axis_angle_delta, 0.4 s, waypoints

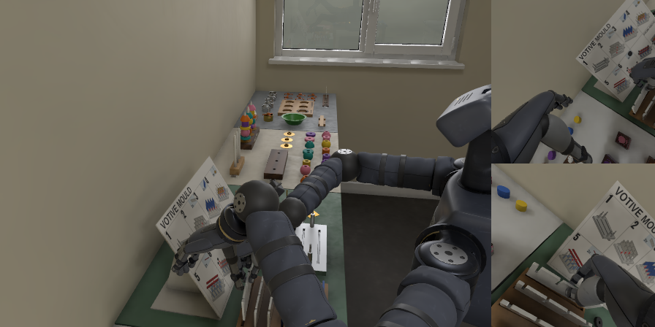R 507 180 90, 0 0 -100, 93 37 0, 0, tips 15 39 125, 16 54 126, 6 44 67, -10 40 60, -21 40 53. L 450 400 277, 0 0 -100, -100 0 0, 96, tips 15 12 123, 21 -106 124, 4 -106 125, -13 -107 122, -28 -104 102. Base. Camera 42 937 813, 48 -78 -41, -85 -52 -1

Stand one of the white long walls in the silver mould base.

right position: 0.0 -0.7 2.0; thumb: 0.1 0.7 -0.2; index: 0.1 -0.8 -0.2; middle: 0.0 0.1 -0.2; ring: 0.0 0.2 -0.1; little: 0.0 0.0 0.0
left position: 0.0 0.0 0.0
